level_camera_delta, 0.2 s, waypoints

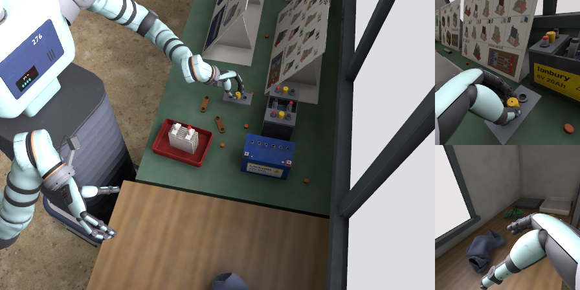R -208 805 287, 79 61 1, 3 -2 -100, 81, tips 13 -10 103, 18 89 104, 3 90 105. L 87 1080 803, 43 84 -33, -61 0 -80, 13, tips 13 -25 104, 20 -50 105, 6 -51 105. Base. Camera 1153, 2 87 49, 100 -2 0

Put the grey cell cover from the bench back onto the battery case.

R500500500 L511449495500500500487t501490498i499505499m500504498 B500500500
